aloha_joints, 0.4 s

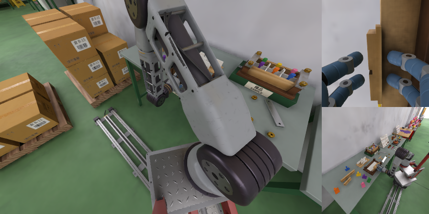R joints -20 54 131 -104 91 5, 783 -82 76, 55 -83 0, 0 0 -100, 32, tips 18 -24 147, 18 24 146, -18 24 147, -18 -24 147. Torso joints 381. Base. Camera 292 175 519, 54 -12 -83, -21 -98 0
[-0.346, 0.949, 2.286, -1.812, 1.591, 0.095, 0.26, 0.018, -0.024, 0.147, 0.018, 0.024, 0.146, -0.018, 0.024, 0.147, -0.018, -0.024, 0.147, 0.381, 0.000, 0.000, 0.000]

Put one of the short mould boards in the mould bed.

[-0.346, 0.949, 2.286, -1.812, 1.591, 0.095, 0.15, 0.018, -0.015, 0.147, 0.018, 0.018, 0.146, -0.018, 0.016, 0.147, -0.018, -0.016, 0.147, 0.381, 0.000, 0.000, 0.000]
